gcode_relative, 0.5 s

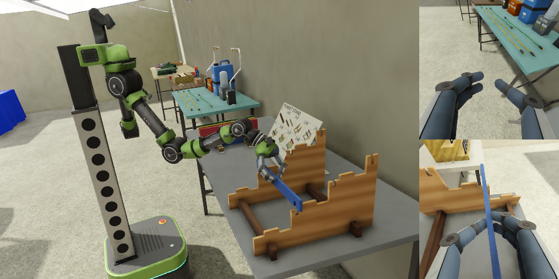R 478 -794 182, -18 -75 -63, -98 20 4, 2, tips 0 -9 144, 12 10 146, -12 11 146. L 282 646 272, 44 69 -57, 85 -53 0, 19, tips 0 18 146, 12 -18 146, -12 -17 147. Base. Camera -17 -1588 692, 30 89 -35, 93 -36 -12

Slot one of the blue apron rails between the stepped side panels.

T1 G91 G1 X2.8 Y3.6 Z-2.9 A0.4 B-0.2 C0.0 S0.0
T2 G91 G1 X0.0 Y0.0 Z0.0 A0.0 B0.0 C0.0 S18.5
